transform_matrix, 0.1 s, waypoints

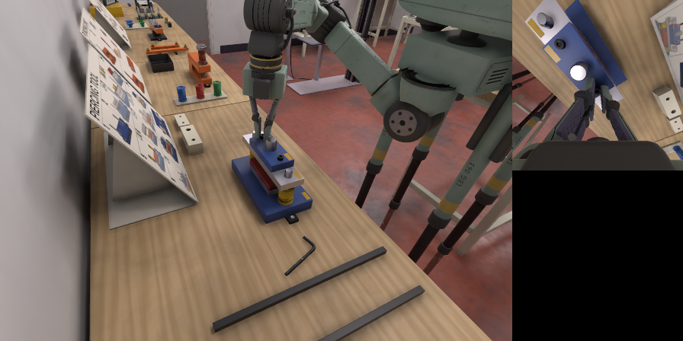R 619 -86 141, 0 0 -100, 81 -58 0, 9. Base. Camera 870 406 477, -33 -69 -64, -91 41 3
matrix: 0.584 0.812 -0.003 0.619 0.812 -0.584 0.001 -0.086 -0.001 -0.003 -1.000 0.141; gripper: 0.009
base: 0.000 0.000 0.000

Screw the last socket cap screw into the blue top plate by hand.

matrix: 0.578 0.816 -0.003 0.619 0.816 -0.578 0.000 -0.085 -0.002 -0.002 -1.000 0.139; gripper: 0.015
